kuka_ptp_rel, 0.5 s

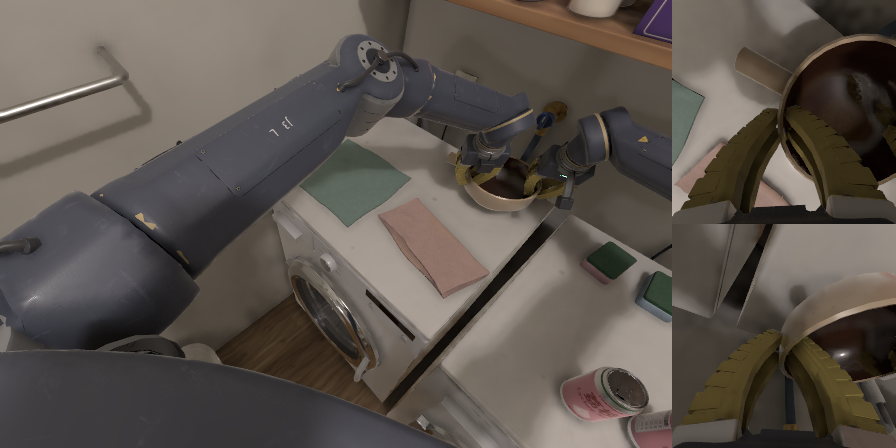R joints 78 33 -89 71 -131 75 -156, 789 -248 65, 36 5 -93, 2 100 6, 5. L joints 91 -9 -123 49 -102 67 56, 771 -84 65, 32 2 -95, 22 -97 6, 4. Head 21 52. Camera 91 27 628, 57 22 -79, 36 -93 0

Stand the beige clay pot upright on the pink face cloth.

R: PTP_REL {A1 1.39, A2 3.30, A3 -1.29, A4 19.11, A5 -9.36, A6 9.27, A7 17.28}
R: GRIP(0.0)
L: PTP_REL {A1 7.55, A2 10.24, A3 -1.33, A4 26.12, A5 -6.23, A6 -3.76, A7 12.90}
L: GRIP(0.0)
